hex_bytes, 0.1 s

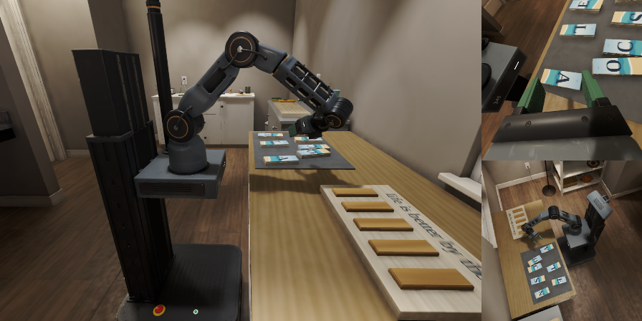R 222 225 839, -38 50 78, 91 6 40, 64. Base. Camera 1183, 0 38 93, 100 1 0

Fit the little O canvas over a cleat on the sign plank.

7F98598418A079578251B800800800
